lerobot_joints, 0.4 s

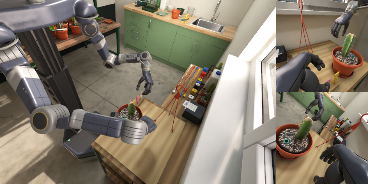R joints 9 71 -47 36 79 -83 -71, 629 -58 183, 1 0 -100, 5 100 0, 48, tips 15 15 124, 21 78 125, 4 79 125, -12 79 122, -28 81 110. L joints 57 25 -40 90 69 -85 -14, 481 199 153, -13 -63 -76, -94 31 -10, 42, tips 15 -18 124, 24 -75 125, 6 -75 125, -10 -40 66, -21 -39 60. Torso joints 696. Base. Camera 717 -338 769, -29 62 -73, 86 51 9
{"right_j1.pos": 9.3, "right_j2.pos": 70.6, "right_j3.pos": -46.8, "right_j4.pos": 36.2, "right_j5.pos": 78.5, "right_j6.pos": -83.3, "right_j7.pos": -70.9, "right_grip.pos": 51, "right_thumb_x.pos": 14.6, "right_thumb_y.pos": 15.1, "right_thumb_z.pos": 123.9, "right_index_x.pos": 21.2, "right_index_y.pos": 78.4, "right_index_z.pos": 125.4, "right_middle_x.pos": 4.1, "right_middle_y.pos": 78.7, "right_middle_z.pos": 125.1, "right_ring_x.pos": -12.4, "right_ring_y.pos": 78.7, "right_ring_z.pos": 121.7, "right_little_x.pos": -27.6, "right_little_y.pos": 80.7, "right_little_z.pos": 109.5, "left_j1.pos": 57.1, "left_j2.pos": 25.2, "left_j3.pos": -40.2, "left_j4.pos": 89.6, "left_j5.pos": 69.0, "left_j6.pos": -84.8, "left_j7.pos": -13.9, "left_grip.pos": 44, "left_thumb_x.pos": 15.3, "left_thumb_y.pos": -18.3, "left_thumb_z.pos": 123.9, "left_index_x.pos": 23.6, "left_index_y.pos": -75.0, "left_index_z.pos": 125.1, "left_middle_x.pos": 6.0, "left_middle_y.pos": -75.4, "left_middle_z.pos": 124.9, "left_ring_x.pos": -9.6, "left_ring_y.pos": -39.9, "left_ring_z.pos": 66.2, "left_little_x.pos": -20.9, "left_little_y.pos": -39.2, "left_little_z.pos": 59.7, "t1.pos": 696.0, "forward.pos": 0.0, "left.pos": 0.0, "turn_left.pos": 0.0}

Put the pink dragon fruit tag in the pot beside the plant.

{"right_j1.pos": 9.3, "right_j2.pos": 70.6, "right_j3.pos": -46.8, "right_j4.pos": 36.2, "right_j5.pos": 78.5, "right_j6.pos": -83.3, "right_j7.pos": -70.9, "right_grip.pos": 50, "right_thumb_x.pos": 14.5, "right_thumb_y.pos": 15.2, "right_thumb_z.pos": 123.9, "right_index_x.pos": 21.0, "right_index_y.pos": 79.1, "right_index_z.pos": 125.3, "right_middle_x.pos": 4.0, "right_middle_y.pos": 79.4, "right_middle_z.pos": 125.3, "right_ring_x.pos": -12.4, "right_ring_y.pos": 78.6, "right_ring_z.pos": 121.7, "right_little_x.pos": -27.8, "right_little_y.pos": 80.9, "right_little_z.pos": 109.5, "left_j1.pos": 56.3, "left_j2.pos": 23.8, "left_j3.pos": -40.7, "left_j4.pos": 87.1, "left_j5.pos": 69.1, "left_j6.pos": -84.2, "left_j7.pos": -17.3, "left_grip.pos": 35, "left_thumb_x.pos": 15.4, "left_thumb_y.pos": -22.3, "left_thumb_z.pos": 123.9, "left_index_x.pos": 23.6, "left_index_y.pos": -71.0, "left_index_z.pos": 125.1, "left_middle_x.pos": 6.0, "left_middle_y.pos": -71.4, "left_middle_z.pos": 124.9, "left_ring_x.pos": -9.7, "left_ring_y.pos": -40.3, "left_ring_z.pos": 66.1, "left_little_x.pos": -20.7, "left_little_y.pos": -39.3, "left_little_z.pos": 59.7, "t1.pos": 696.0, "forward.pos": 0.0, "left.pos": 0.1, "turn_left.pos": 0.0}
